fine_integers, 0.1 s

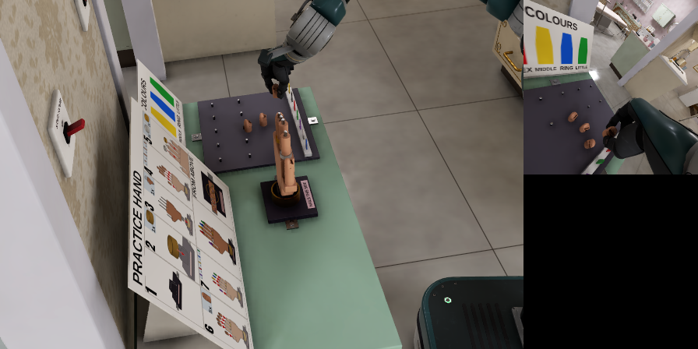R 576 -224 84, 0 -1 -100, 62 -78 1, 0, tips 13 37 124, 17 61 125, 6 44 65, -10 41 58, -21 40 53. Base. Camera 527 902 905, 6 -72 -69, -100 -3 -6
57631,-22354,8370,29590,10335,-78,32,1311,3687,12386,1670,6077,12512,623,4360,6522,-956,4072,5819,-2128,4045,5289,0,0,0

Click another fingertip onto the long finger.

57466,-19698,10104,28584,12878,-75,54,1984,6490,11085,2071,3289,11207,620,4361,6357,-959,4153,5700,-2110,4104,5180,8,5,0
